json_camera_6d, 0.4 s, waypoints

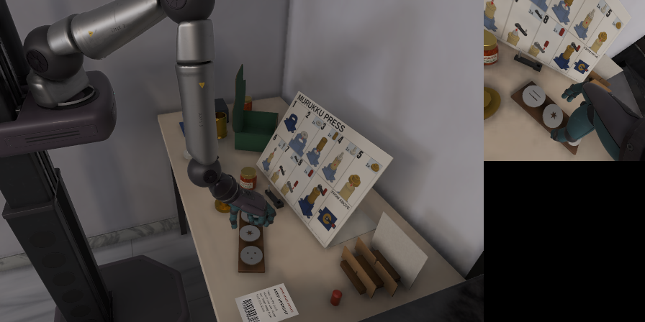R 22 167 894, -1 80 59, 98 -10 16, 70, tips 15 4 125, 24 89 126, 6 90 125, -10 40 66, -21 39 60. Base. Camera 731, 1 -81 -59
{"arm": {"position": [0.022, 0.167, 0.894], "rotation": [-0.190, -0.585, 0.789, 0.982, -0.104, 0.159], "gripper": 0.070, "thumb": [0.015, 0.004, 0.125], "index": [0.024, 0.089, 0.126], "middle": [0.006, 0.090, 0.125], "ring": [-0.010, 0.040, 0.066], "little": [-0.021, 0.039, 0.060]}, "base": [0.000, 0.000, 0.000]}

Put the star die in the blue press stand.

{"arm": {"position": [0.022, 0.196, 0.917], "rotation": [-0.171, -0.584, 0.793, 0.985, -0.099, 0.139], "gripper": 0.071, "thumb": [0.015, 0.004, 0.125], "index": [0.024, 0.090, 0.126], "middle": [0.007, 0.089, 0.125], "ring": [-0.010, 0.040, 0.066], "little": [-0.021, 0.039, 0.060]}, "base": [0.000, 0.000, 0.000]}
